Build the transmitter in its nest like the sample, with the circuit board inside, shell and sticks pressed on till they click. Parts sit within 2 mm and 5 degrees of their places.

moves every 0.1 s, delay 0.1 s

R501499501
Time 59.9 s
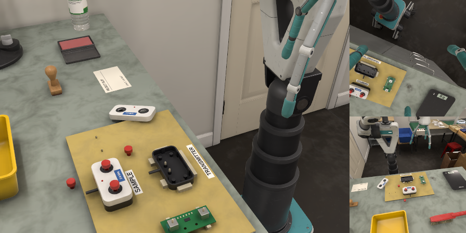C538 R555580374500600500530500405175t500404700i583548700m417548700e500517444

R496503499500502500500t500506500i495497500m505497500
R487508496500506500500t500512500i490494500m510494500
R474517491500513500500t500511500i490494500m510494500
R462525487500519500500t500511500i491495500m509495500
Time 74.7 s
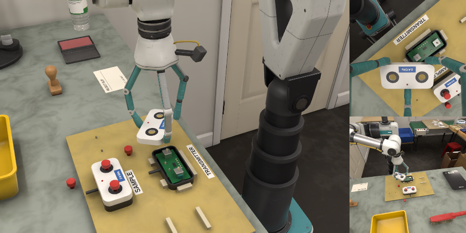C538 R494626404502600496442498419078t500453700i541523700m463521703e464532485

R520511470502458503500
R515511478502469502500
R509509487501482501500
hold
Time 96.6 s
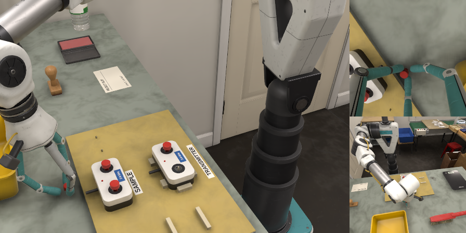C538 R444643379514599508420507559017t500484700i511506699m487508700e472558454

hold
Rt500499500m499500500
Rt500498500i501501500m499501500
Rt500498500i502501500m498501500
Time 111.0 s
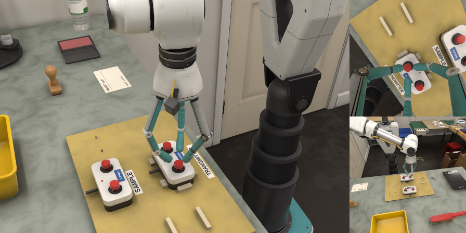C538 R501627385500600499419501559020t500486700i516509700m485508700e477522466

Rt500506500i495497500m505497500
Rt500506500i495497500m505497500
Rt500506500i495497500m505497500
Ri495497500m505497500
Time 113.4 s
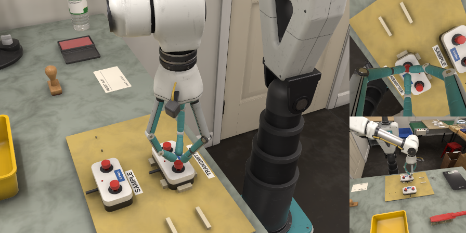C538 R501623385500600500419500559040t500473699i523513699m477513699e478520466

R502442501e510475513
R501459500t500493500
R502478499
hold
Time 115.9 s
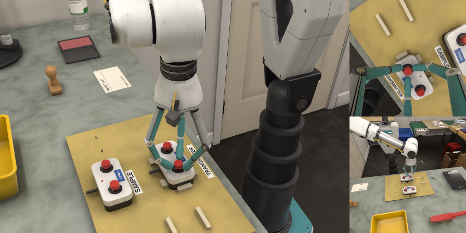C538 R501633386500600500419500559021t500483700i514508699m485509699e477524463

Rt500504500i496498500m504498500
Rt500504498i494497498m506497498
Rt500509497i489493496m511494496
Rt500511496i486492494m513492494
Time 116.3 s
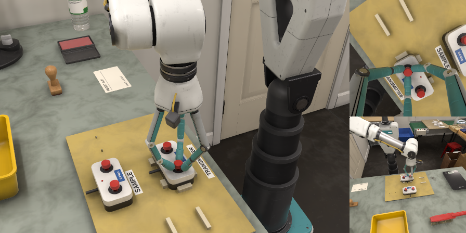C538 R501633385500600500419500559014t500487699i511507699m489507699e477524463

R501499500i486492494m513492494
R501496500m513492495
R501494500i487492495m512493495
hold
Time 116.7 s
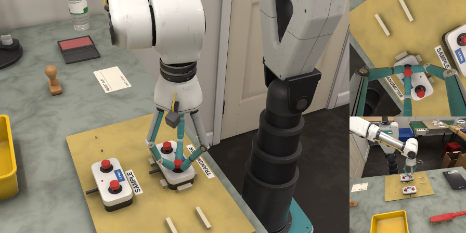C538 R501632386500600500419500559013t500488699i511507699m489506699e477524464

hold
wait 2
R502501500
R502503500
hold
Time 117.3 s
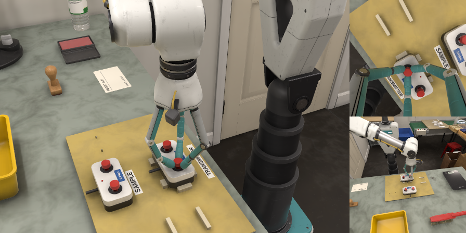C538 R501632386500600500419500559013t500488698i511507699m489506699e477524464

R501502500
hold
hold
hold
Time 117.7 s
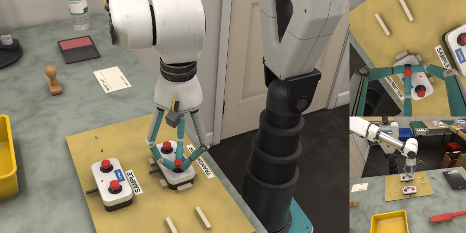C538 R501633386500600500419500559013t500488698i511507699m489506699e477524464

R501502500
R501506500
R501508500
R501510500i486491494m513492495
Rt500512496i484490493m515491494
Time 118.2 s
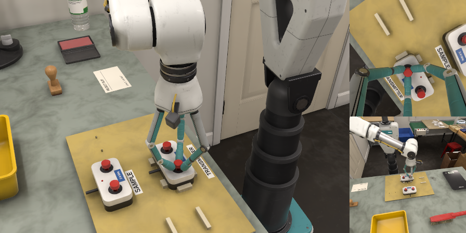C538 R501634386500600500419500559012t500488698i511507699m489506698e477525463

Rt500513495i482489492m517490493
Rt500514495i481489492m518489492
hold
Rm518489493
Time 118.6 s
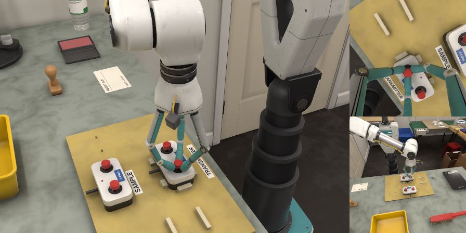C538 R501634386500600500419500559012t500488698i511506698m489506698e477525463

hold
R501507500t500507498i490494497m509495497
R501505500t500499500i500500501m501500500
R501503500i501500500m499500500
R501501499t500499500i501501500m499501500
R502497499t500499500i502501500m499501500
R502496499t500498500i502502500m498501500
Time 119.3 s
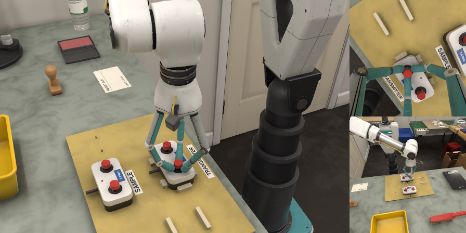C538 R501634386500600500419500559016t500486698i512507698m488507698e477525463

R502493500t500490501i508505501m492504501
R501491500t500484501i513507501m487507501
R501484500t500482501i516509501m484509501
R501474500t500484501i515508501m485509501
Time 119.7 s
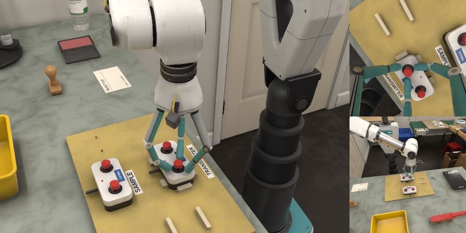C538 R501632386500600500419500559042t500472699i523514699m477513699e477524464

R501460500e505482510
R501448499m495503500e507477514
R501443500e509476513
R502445500e508479512
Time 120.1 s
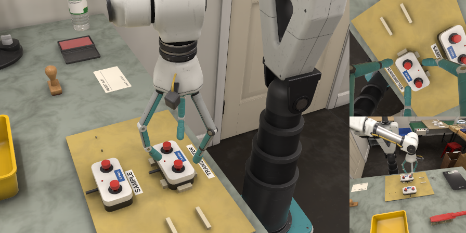C538 R501619386500600500419500559069t500459700i535520700m465520700e479517468

R502457500e507484509
R501474499
R501489499
hold
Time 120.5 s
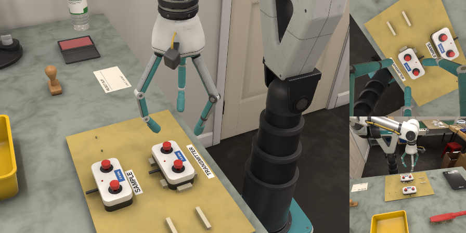C538 R501606386500600500419500559069t500459700i535520700m464521699e481513470

hold
hold
hold
hold
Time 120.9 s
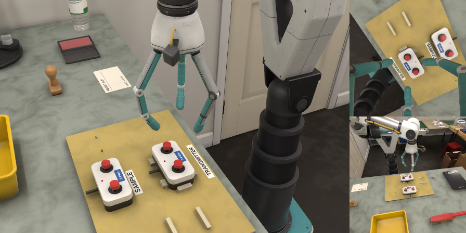C538 R501606386500600500419500559069t500459700i535520700m464521699e481513470

hold
hold
hold
hold
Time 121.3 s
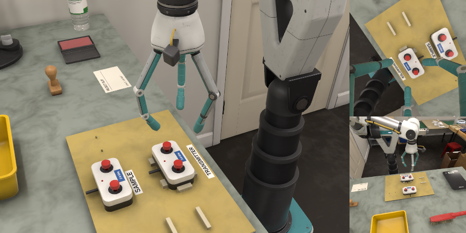C538 R501606386500600500419500559069t500459700i535520700m464521699e481513470

hold
hold
hold
hold
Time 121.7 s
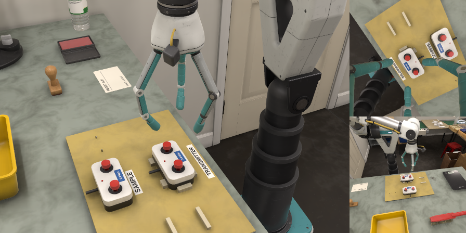C538 R501606386500600500419500559069t500459700i535520700m464521699e481513470

done
